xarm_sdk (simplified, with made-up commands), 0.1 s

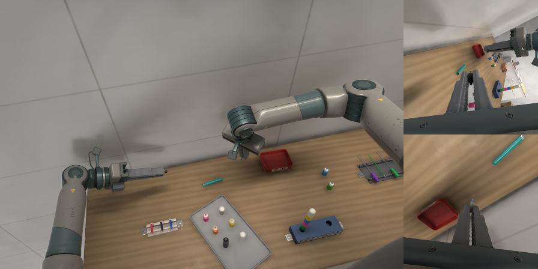R 618 -130 107, 19 -23 -96, 86 52 5, 5. L 663 175 137, -8 -93 -36, -37 -30 88, 11. Base. Camera 108 246 928, 61 -26 -75, -43 -90 -4
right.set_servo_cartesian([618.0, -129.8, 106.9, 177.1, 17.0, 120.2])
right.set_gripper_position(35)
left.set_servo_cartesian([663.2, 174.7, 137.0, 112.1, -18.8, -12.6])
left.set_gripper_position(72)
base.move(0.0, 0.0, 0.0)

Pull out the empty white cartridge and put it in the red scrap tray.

right.set_servo_cartesian([607.5, -197.1, 102.7, 178.1, 21.2, 131.1])
right.set_gripper_position(0)
left.set_servo_cartesian([663.2, 174.6, 136.9, 112.2, -18.8, -12.7])
left.set_gripper_position(0)
base.move(-0.1, 0.1, 0.0)
